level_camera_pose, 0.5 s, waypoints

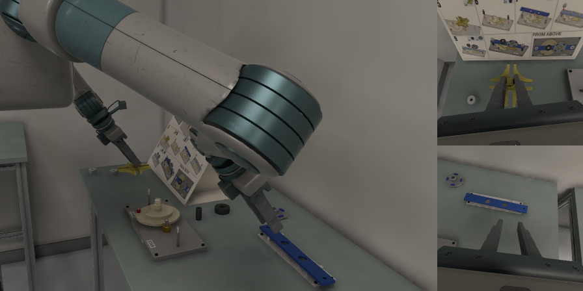R 129 427 833, 51 82 27, 47 0 -88, 38. L -272 500 1394, 48 82 32, 56 0 -83, 21. Base. Camera 592, 1 30 96, 100 -4 0
R532607458551582527547500412038 L432625598548582532556500417021 B500500500

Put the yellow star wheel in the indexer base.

L465615568556582514525500403000
